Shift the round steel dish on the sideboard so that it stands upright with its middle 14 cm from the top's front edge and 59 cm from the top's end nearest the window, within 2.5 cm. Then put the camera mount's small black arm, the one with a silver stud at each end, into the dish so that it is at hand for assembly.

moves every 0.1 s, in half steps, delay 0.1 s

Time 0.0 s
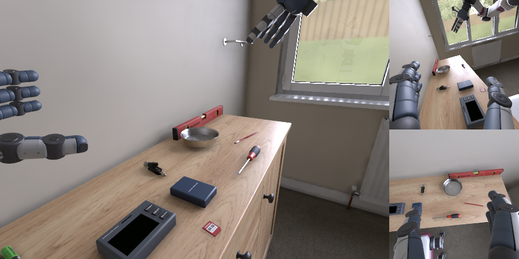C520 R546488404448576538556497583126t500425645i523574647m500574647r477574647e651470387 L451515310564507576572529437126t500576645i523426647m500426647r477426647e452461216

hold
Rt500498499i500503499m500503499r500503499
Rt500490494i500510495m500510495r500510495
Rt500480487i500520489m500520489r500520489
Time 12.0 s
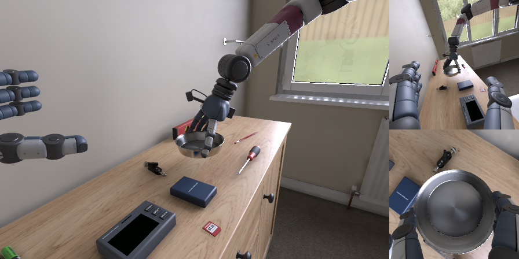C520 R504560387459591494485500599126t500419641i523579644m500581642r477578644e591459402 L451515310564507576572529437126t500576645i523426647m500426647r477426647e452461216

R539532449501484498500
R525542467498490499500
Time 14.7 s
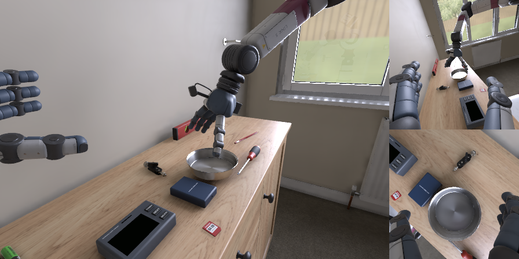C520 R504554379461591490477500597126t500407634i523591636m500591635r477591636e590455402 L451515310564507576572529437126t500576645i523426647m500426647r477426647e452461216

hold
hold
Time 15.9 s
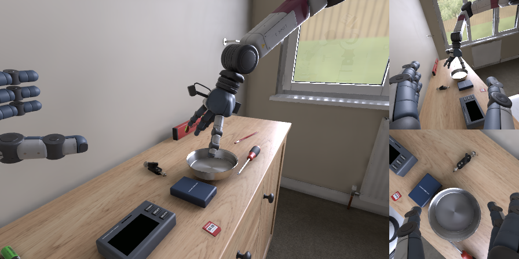C520 R504554379460591491477500597126t500424645i523603629m500574647r477602630e590455402 L451515310564507576572529437126t500576645i523426647m500426647r477426647e452461216

R473498499502514501500t500512500
R464498498502522501500t500511500m500490500
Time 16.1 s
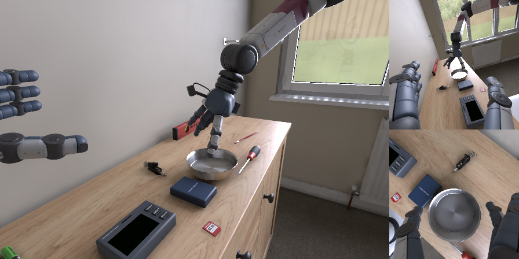C520 R501554379460591493483500598113t500433645i523603629m500564647r477603629e587455401 L451515310564507576572529437126t500576645i523426647m500426647r477426647e452461216

R458500496500528500500t500508500m500490500
R457502497500534500500t500506500m500489500e460516493
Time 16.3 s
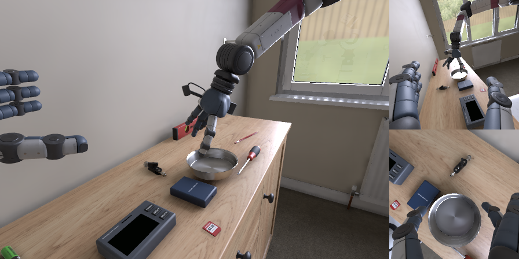C520 R498554379459591496490500599106t500437645i523603629m500561647r477602629e583456400 L451515310564507576572529437126t500576645i523426647m500426647r477426647e452461216

R457504497502538501500t500506500m500490500
R458504499500538503500t500506499m500490499
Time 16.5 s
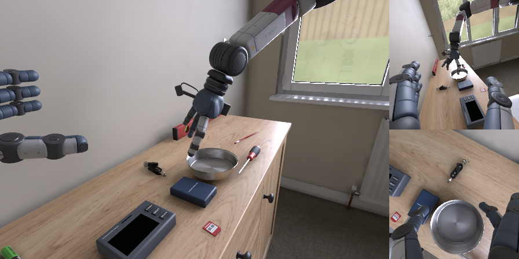C520 R493555379459591501503500600096t500441646i523603629m500554647r477602629e579458399 L451515310564507576572529437126t500576645i523426647m500426647r477426647e452461215

R460506497500538503500t500507499m500489499
R462510497502538501500t500508500m500489500
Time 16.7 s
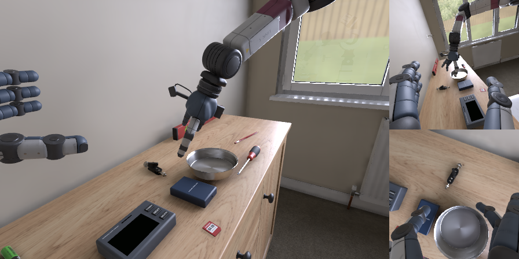C520 R489555378459591507517500599087t500444645i523603629m500548647r477602629e574460398 L451515310564507576572530437126t500576645i523426647m500426647r477426647e452461215

R462512497502538501500t500508500m500488500
R462514497500536503500t500509500m500488500
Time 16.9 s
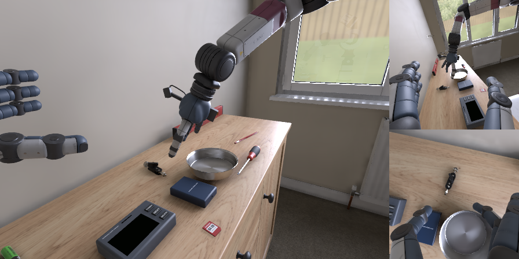C520 R485556378460591513531500595076t500448645i523603629m500542646r477602629e569461396 L451515310564507576572530437126t500576645i523426647m500426647r477426647e452461215

R462516497500536503500t500509500m500488500
R462516497502536501500t500509500m500495500
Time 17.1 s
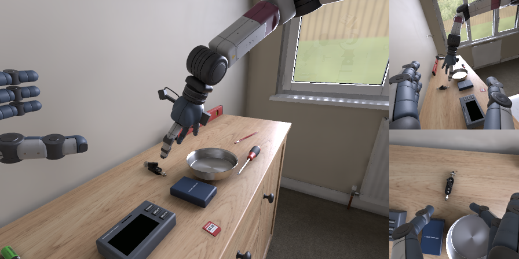C520 R480558378462590520546500589062t500454645i523603629m500533646r477602629e564464394 L451515310564507576572529437126t500576645i523426647m500426647r477426647e452461215

R462518497500534500500t500508500m500495500
R464520498500528500500t500510500
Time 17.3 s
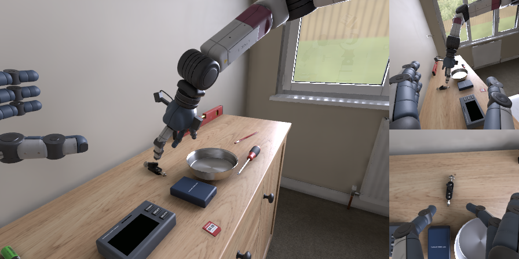C520 R477559377464590523555500584056t500457645i523603629m500531647r477602629e558466391 L451515310564507576572529437126t500576645i523426647m500426647r477426647e452461215

R466520499502522501500t500511500
R470518497502514501500t500503499m500495499
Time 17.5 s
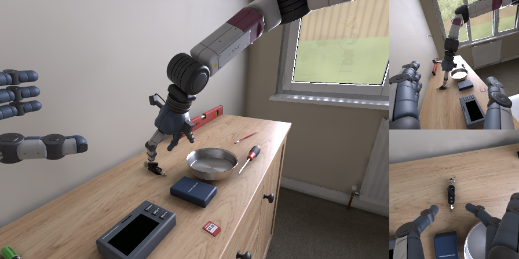C520 R472562377467590527564500577048t500463645i523603629m500529647r477602629e554468388 L451515310564507576572529437126t500576645i523426647m500426647r477426647e452461215

R474516498500508500500t500511497i500498502m500480494r500497503
R486508499t500503500i500500499m500499500r500500499
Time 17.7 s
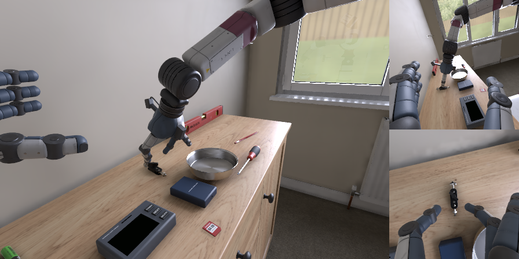C520 R470564377468590528566500575044t500466645i523603629m500527646r477602629e551470386 L451515310564507576572529437126t500576645i523426647m500426647r477426647e452461215

Rt500513498i500498501m500487497r500498501
R500500500t500501501i500501499m500510503r500502498
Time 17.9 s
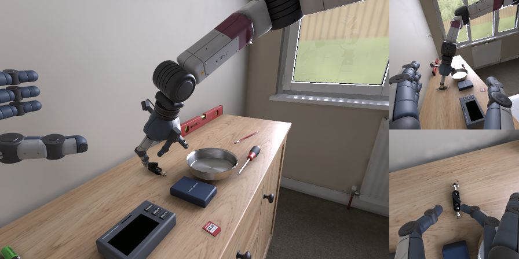C520 R469564377468590529567500574032t500470644i523601631m500519644r477601631e550470385 L451515310564507576572529437126t500576645i523426647m500426647r477426647e452461215

Ri500504496m500508502
R499502502t500498501i500504496m500509502
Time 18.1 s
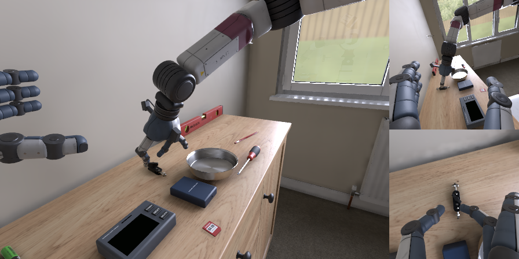C520 R469564377468590529567500575029t500473644i523599633m500520645r477602630e550470385 L451515310564507576572530437126t500576645i523426647m500426647r477426647e452461215

R498504509502494501500i500504496
R495510516502490501500i500502498m500501500e508512503
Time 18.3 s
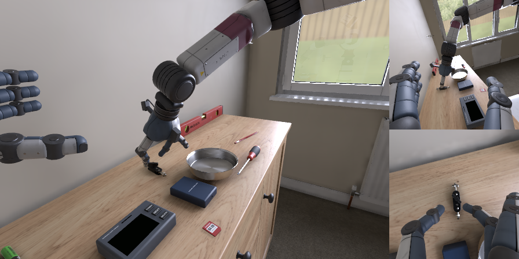C520 R469565377468590529566500575037t500471645i523599632m500526646r477603629e551470385 L451515310564507576572529437126t500576645i523426647m500426647r477426647e452461216

R494524518500486500500
R495536514499482502500
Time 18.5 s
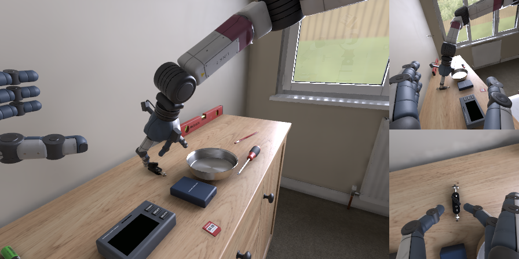C520 R468566379467590528563499578038t500471645i523599632m500527646r477603629e551472385 L451515310564507576572529437126t500576645i523426647m500426647r477426647e452461216

R498540506
R500536503500496500500t500504500i500504496m500496500
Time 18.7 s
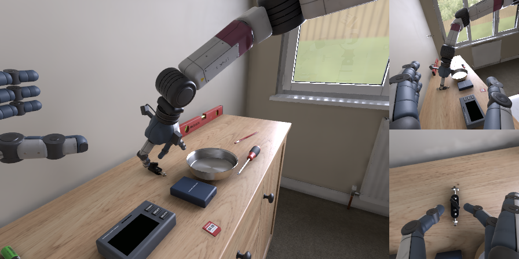C520 R467570380465590525558500582038t500471645i523599633m500527646r477603629e552475385 L451515310564507576572529437126t500576645i523426647m500426647r477426647e452461216

R501528498t500512500m500488500
R500518500
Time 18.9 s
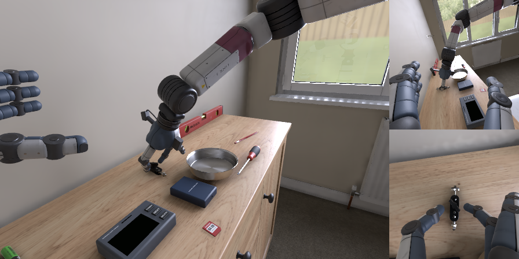C520 R468574380465590525557500582035t500473645i523599633m500525646r477603629e551477384 L451515310564507576572529437126t500576645i523426647m500426647r477426647e452461216

Rt500512500m500488500
Rt500503499i500504497m500495498r500499501
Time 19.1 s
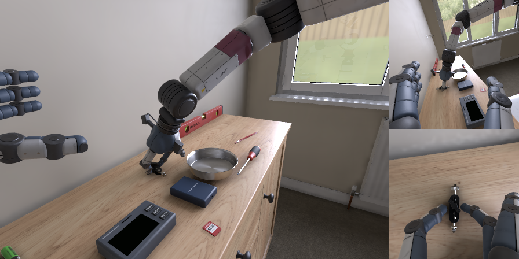C520 R467575380465590525557500582019t500480645i523598633m500517647r477603629e551477384 L451515310564507576572529437126t500576645i523426647m500426647r477426647e452461216

R500502500t500511496i500502498m500483493r500495504
Rt500520490i500499501m500470483r500494505
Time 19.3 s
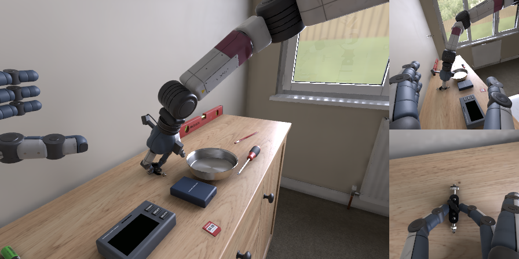C520 R467575380464590525557500582017t500481645i523600632m500516647r477603629e551477384 L451515310564507576572530437126t500576645i523426647m500426647r477426647e452461216

Ri500494505m500472485r500494505
Rt500518492i500494505m500474487r500494505
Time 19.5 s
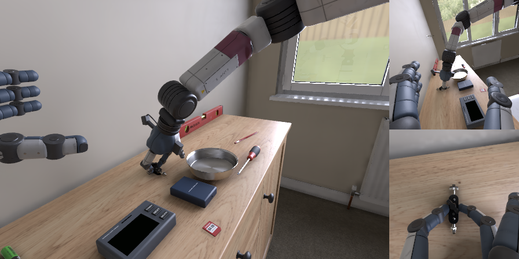C520 R467575380465590525557500582014t500483644i523600632m500514646r477599632e551477384 L451515310564507576572529437126t500576645i523426647m500426647r477426647e452461216

Rt500511496i500493505m500483493r500494505
R500492500i500493505r500493505
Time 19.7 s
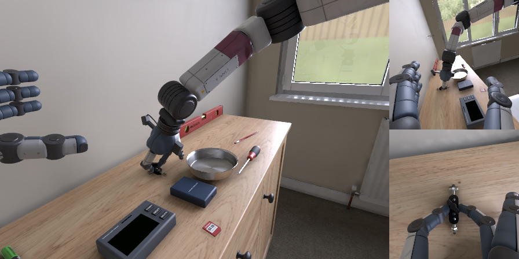C520 R467576380465590525557500582013t500483644i523595635m500514646r477596635e551477384 L451515310564507576572529437126t500576645i523426647m500426647r477426647e452461216

R500484500r500493504
R500468500i500494504r500493504
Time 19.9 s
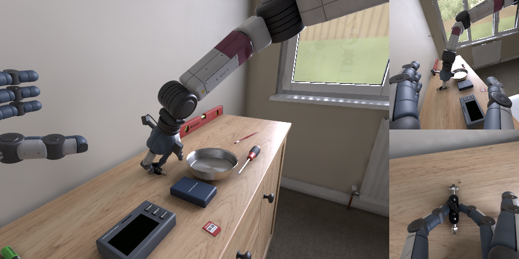C520 R467575380465590525557500582014t500483644i523591638m500514646r477592638e551476384 L451515310564507576572529437126t500576645i523426647m500426647r477426647e452461216

R501454498r500493504
R504442501t500513495m500480491r500493504
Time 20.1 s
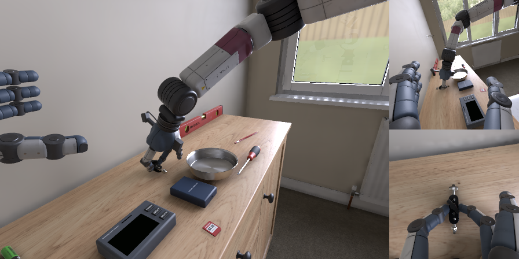C520 R468571380465590525557500582014t500483644i523588640m500514646r477587640e552473386 L451515310564507576572529437126t500576645i523426647m500426647r477426647e452461216

R510442503t500516493m500476488r500493504
R522458501t500518492m500472486r500494503
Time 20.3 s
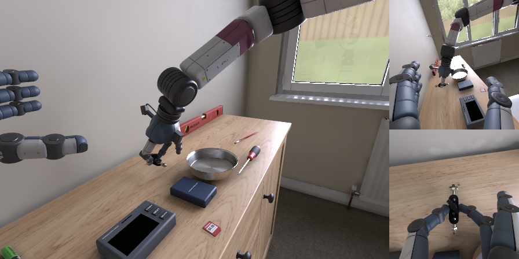C520 R468565380464590525557500582014t500483644i523587641m500514646r477583643e554469387 L451515310564507576572529437126t500576645i523426647m500426647r477426647e452461216

R529478502t500521490m500469482
R519490502t500523488m500466479
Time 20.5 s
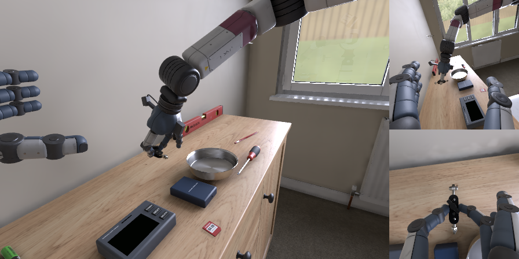C520 R471561381465590525557500582013t500483644i523586642m500514646r477580644e556467389 L451515310564507576572529437126t500576645i523426647m500426647r477426647e452461216

R507496500t500526486m500463476r500498501
R500500500
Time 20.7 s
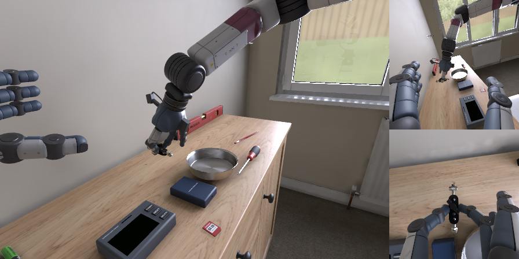C520 R473560381464590525557500582013t500483644i523586642m500514646r477579645e557466390 L452515310564507576572529437126t500576645i523426647m500426647r477426647e452461216

Rt500525487
Ri500499500
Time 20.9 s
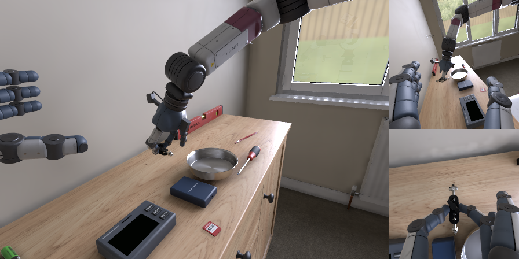C520 R473560381465590525557500582013t500484643i523586642m500514646r477578645e557466390 L451515310564507576572529437126t500576645i523426647m500426647r477426647e452461216

hold
R511498498501498498500e512504507
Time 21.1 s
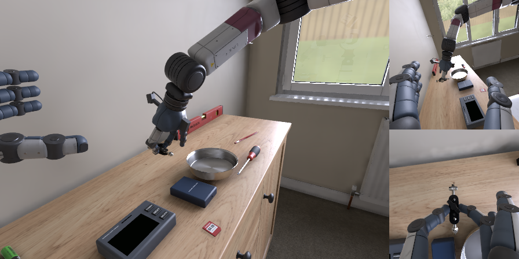C520 R473560381465590525557500582013t500484643i523585642m500514646r477578645e557466390 L451515310564507576572529437126t500576645i523426647m500426647r477426647e452461216

R532498501504492498500i500497502e526498515
R552496504506486495500i500495502
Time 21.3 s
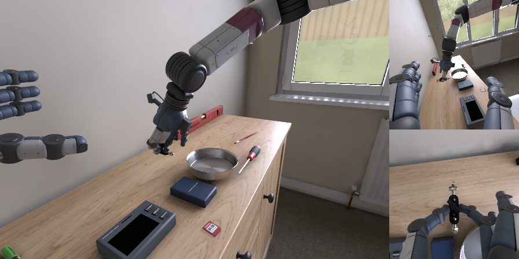C520 R475560381465590525555498583013t500484643i523585642m500514646r477577645e560466391 L451515310564507576572529437126t500576645i523426647m500426647r477426647e452461216

R566494505510480493500
R576494505512474491500
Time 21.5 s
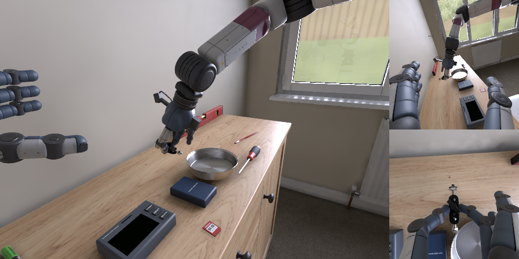C520 R482559382465590526549494587013t500484643i523581644m500514646r477577645e564464394 L451515310564507576572529437126t500576645i523426647m500426647r477426647e452461216

R584496506514470488500i500497501
R591494506514470488500
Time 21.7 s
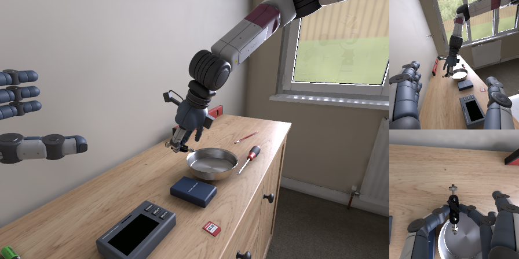C520 R491559382465590527539488591013t500484643i523579644m500514646r477577645e570462396 L451515310564507576572529437126t500576645i523426647m500426647r477426647e452461216

R598494507513474490500e573486523
R589508505510482493500e568500519
